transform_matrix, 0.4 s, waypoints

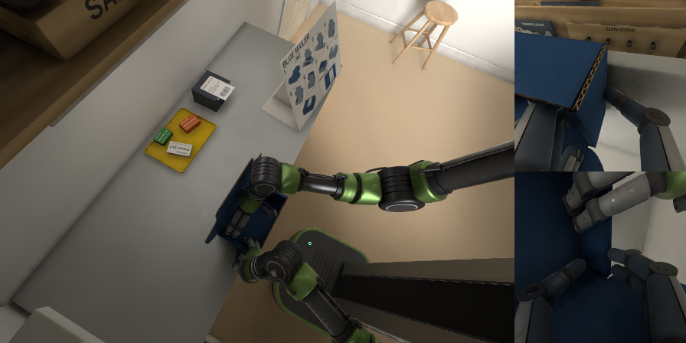R 525 80 876, 8 77 -63, -3 64 77, 28, tips 0 -27 146, 12 18 145, -12 20 146. L 478 116 824, 42 -28 -86, 15 96 -24, 6, tips 0 11 144, 12 -12 145, -12 -11 147. Base. Camera 470 178 1617, 10 -38 -92, -89 -45 9
right matrix: -0.997 -0.034 0.076 0.525 0.037 0.636 0.771 0.080 -0.074 0.771 -0.632 0.876; gripper: 0.028; thumb: 0.000 -0.027 0.146; index: 0.012 0.018 0.145; middle: -0.012 0.020 0.146
left matrix: -0.897 0.146 0.417 0.478 0.026 0.960 -0.281 0.116 -0.441 -0.241 -0.864 0.824; gripper: 0.006; thumb: 0.000 0.011 0.144; index: 0.012 -0.012 0.145; middle: -0.012 -0.011 0.147
base: 0.000 0.000 0.000

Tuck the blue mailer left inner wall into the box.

right matrix: -0.997 -0.034 0.075 0.522 0.036 0.636 0.771 0.065 -0.074 0.771 -0.633 0.891; gripper: 0.049; thumb: 0.000 -0.038 0.146; index: 0.012 0.036 0.146; middle: -0.012 0.036 0.146
left matrix: -0.897 0.146 0.418 0.478 0.025 0.959 -0.282 0.115 -0.442 -0.242 -0.864 0.823; gripper: 0.000; thumb: 0.000 0.002 0.140; index: 0.012 -0.005 0.141; middle: -0.012 0.000 0.142
